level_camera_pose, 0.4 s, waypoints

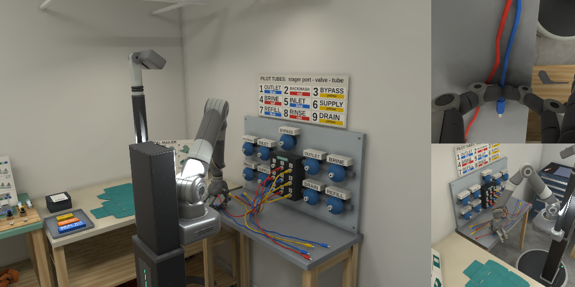R -10 808 1801, 1 100 5, -86 3 -50, 0, tips 0 -14 157, 30 119 162, 0 7 158, -30 119 162. Base. Camera 810, -1 23 97, 100 4 0
R497702700501600505414503450000t500500500i500500500m500500500r500500500 B500500500

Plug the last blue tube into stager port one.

R497700700501600504414503450000t500512493i500487509m500484489r500487508
